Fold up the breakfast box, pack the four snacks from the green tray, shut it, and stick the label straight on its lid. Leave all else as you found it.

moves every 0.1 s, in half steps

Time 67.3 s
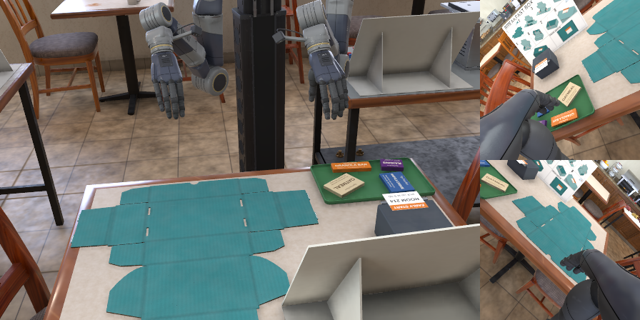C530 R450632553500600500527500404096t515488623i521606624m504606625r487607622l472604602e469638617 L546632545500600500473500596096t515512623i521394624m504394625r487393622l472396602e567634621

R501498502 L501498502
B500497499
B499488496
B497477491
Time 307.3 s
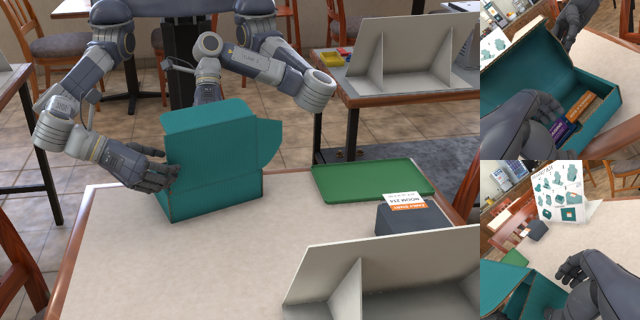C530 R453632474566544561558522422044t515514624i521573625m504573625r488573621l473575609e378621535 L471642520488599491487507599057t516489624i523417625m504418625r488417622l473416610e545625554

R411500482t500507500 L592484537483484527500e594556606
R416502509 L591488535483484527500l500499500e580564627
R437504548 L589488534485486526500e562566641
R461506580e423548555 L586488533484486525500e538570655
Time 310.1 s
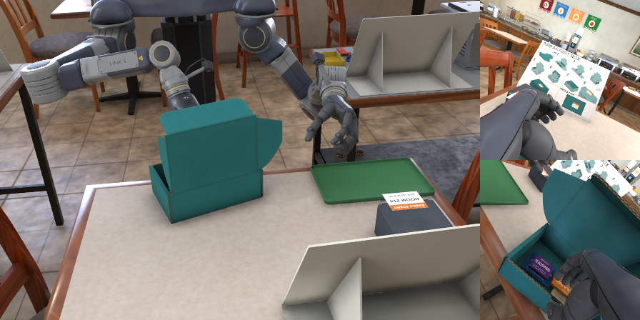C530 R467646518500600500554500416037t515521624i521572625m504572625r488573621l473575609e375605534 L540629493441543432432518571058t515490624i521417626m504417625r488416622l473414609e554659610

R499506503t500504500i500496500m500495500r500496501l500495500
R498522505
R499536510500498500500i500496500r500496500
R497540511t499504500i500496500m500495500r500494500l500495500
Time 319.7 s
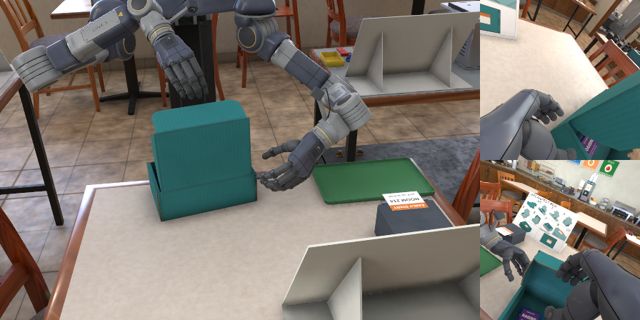C530 R470606516537592487531475408048t515515624i521578625m504578626r488579622l472581610e371597535 L507647495415544530518472594054t515487625i521419626m504418625r488418622l472416609e562639580

R521456430531494490500
R519476438533494498500
R515488449533496503500
R512498455534496504500e543482488
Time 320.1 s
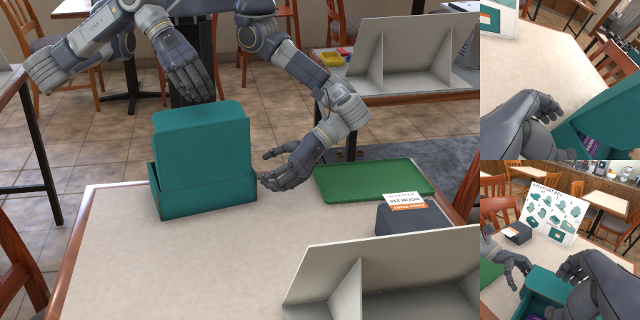C530 R475600502540591512534498406048t515516624i521578625m504578626r488579622l472581610e380596532 L508648495415544530518472594054t515487625i521419626m504418625r488418622l472416609e562639580

R512502459533496507500
R510504460532498508500
R511506462533498510500
R511506465533498510500
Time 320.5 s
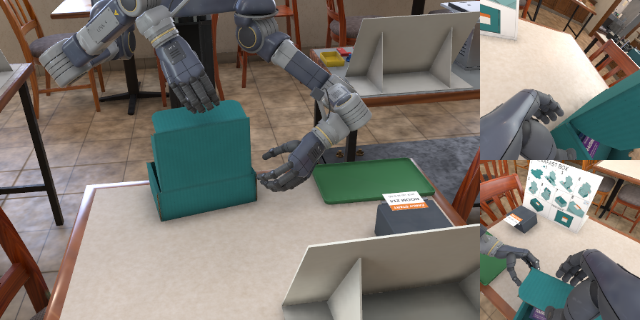C530 R478601493532586540536527411048t515516624i521578625m504578626r488579622l472581610e391592530 L508648495415544530518472594054t515487625i521419626m504418625r488418622l472416609e562639580

R507504478522498504500
R501502493
R496500500500500500500
hold
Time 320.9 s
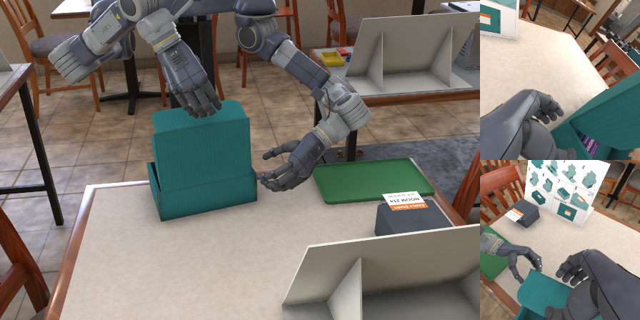C530 R478601491531583546537534413048t515516624i521578625m504578626r488579622l472581610e397591529 L507648495415544530518472594054t515487625i521419626m504418625r488418622l472416609e562639580

R498498501
R498500501 L496500502
R498520501 L487510500502500499500
R496546500 L474522503
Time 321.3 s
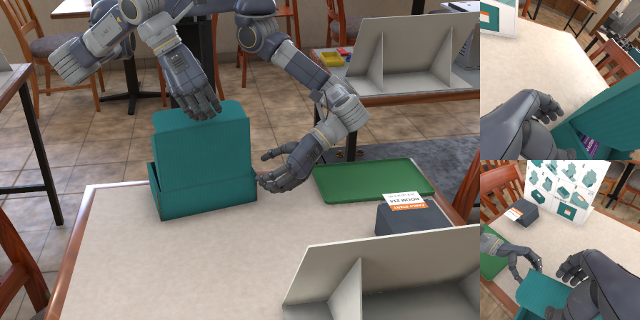C530 R478605491531584545536534413048t515516624i521578625m504578626r488579622l472581610e397592529 L506649495416544530518471594054t515487625i521419626m504418625r488418622l472416609e562639580

R494556506495500498500e476538497 L470524507500498500500
R493550517489498497500e464538501 L475518513
R492534527478498498500 L486508512
R490522533470498496500
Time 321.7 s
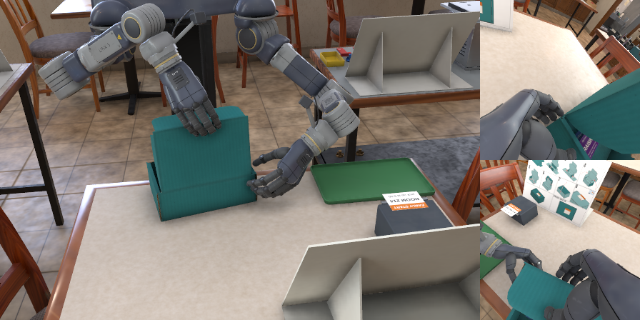C530 R477614494532588535538522410049t515515624i521578625m504578626r488579622l472581610e389600530 L502653497415544529517471594054t515487625i521419626m504418625r488418622l472416609e561644582

R492518536467498497500
R493522538464498501500
R496522539464500501500t499500501
R497526540465500503500m499500499
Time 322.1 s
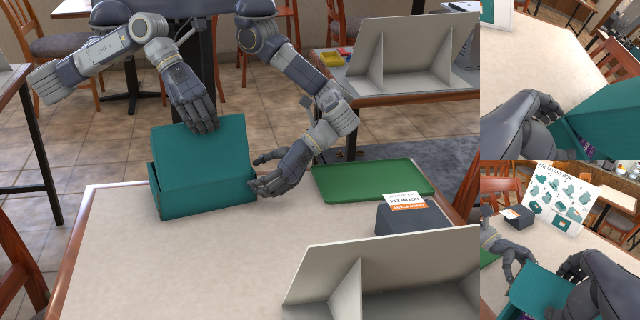C530 R476619501532594511538498408049t515515624i521579625m504579626r488579622l472581610e380605532 L502653497415544529517471594054t515487625i521419626m504418625r488418622l472416609e561644582

R497530540465500503500e472508511
R497532540464500506500t500501500
R499536539465502507500
R499542537467504506500m500499500
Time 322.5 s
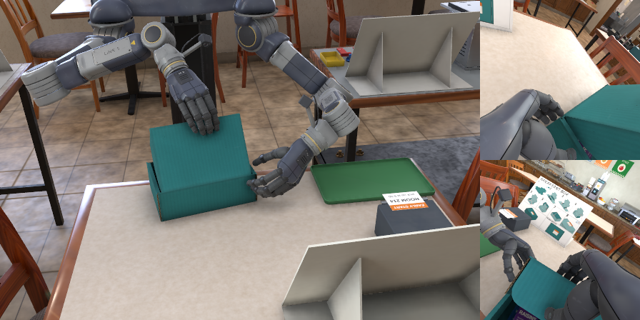C530 R475626508528595485538475411050t514514625i521579625m503579625r488579622l472581610e375606534 L502653497415544529517471594054t515487625i521419626m504418625r488418622l472416609e560643582

R502528524478502505500t501502500
R501512511i500498500
R501504502498500501500
R500502500i501498500m501498501
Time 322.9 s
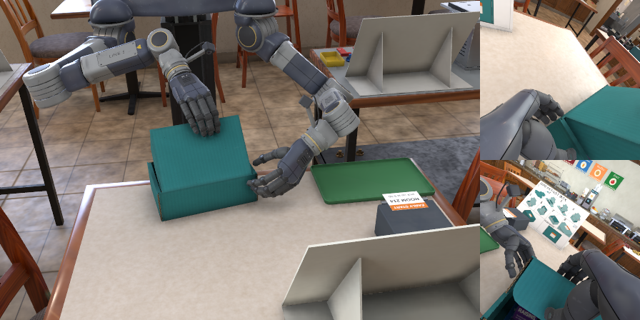C530 R476628510526594478538469413050t514514625i521579625m503579625r488579622l472581610e376607533 L502653497415544529517471594054t515487625i521419626m504418625r488418622l472416609e560643582

hold
R498502501t502503500
R500518509491502505500t502503499i500498500
R502538517479506507500e520506494
R504550520471506502500e516520496
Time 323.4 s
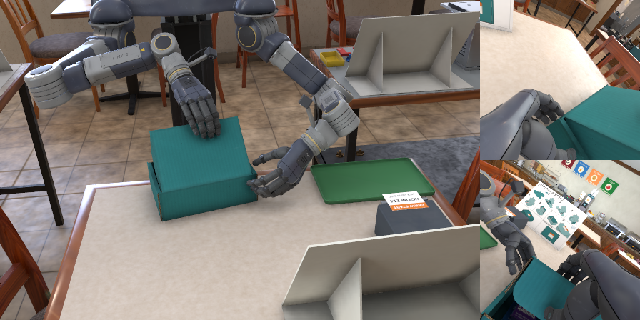C530 R475632512524592470537463415049t515514624i521579625m504578626r488579622l472581610e377608533 L502653497415544529517471594054t515487625i521419626m504418625r488418622l472416609e560643582

R504556520470504496500i500498500e512536501
R503554519471502493500t501504500e508542502
R502548517471500493500
R502532512481500494500t501505500i499498500m500499499
